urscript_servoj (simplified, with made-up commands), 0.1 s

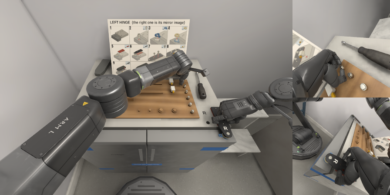R joints 67 81 -68 108 118 -69 -72, 377 -329 4, 3 -1 -100, 0 100 -1, 26, tips 16 19 107, 16 74 108, 6 45 63, -10 43 56, -22 42 51. L joints 89 -18 -87 37 59 -50 34, 634 -208 14, 8 -4 -100, -87 49 -9, 8, tips 18 -30 106, 18 -63 108, 6 -43 74, -10 -40 66, -22 -39 59. Torso joints 221. Base. Head 0 43. Camera 131 -4 464, 65 0 -76, 0 -100 0
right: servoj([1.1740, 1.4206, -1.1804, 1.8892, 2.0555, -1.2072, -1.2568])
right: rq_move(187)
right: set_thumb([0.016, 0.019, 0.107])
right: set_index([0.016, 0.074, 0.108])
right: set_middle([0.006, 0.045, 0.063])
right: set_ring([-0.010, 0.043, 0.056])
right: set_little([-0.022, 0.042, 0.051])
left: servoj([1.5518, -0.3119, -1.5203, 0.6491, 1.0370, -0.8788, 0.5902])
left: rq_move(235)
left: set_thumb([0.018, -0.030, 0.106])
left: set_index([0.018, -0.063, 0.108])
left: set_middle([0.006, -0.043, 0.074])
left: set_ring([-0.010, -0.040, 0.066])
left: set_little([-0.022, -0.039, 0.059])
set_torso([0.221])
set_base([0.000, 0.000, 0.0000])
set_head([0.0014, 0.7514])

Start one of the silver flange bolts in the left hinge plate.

right: servoj([1.1751, 1.4213, -1.1794, 1.8904, 2.0559, -1.2079, -1.2559])
right: rq_move(227)
right: set_thumb([0.017, 0.030, 0.103])
right: set_index([0.018, 0.064, 0.105])
right: set_ring([-0.010, 0.042, 0.056])
left: rq_move(254)
left: set_thumb([0.018, -0.035, 0.106])
left: set_index([0.018, -0.058, 0.108])
left: set_ring([-0.010, -0.040, 0.067])
left: set_little([-0.021, -0.039, 0.059])
set_base([0.000, 0.000, -0.0002])
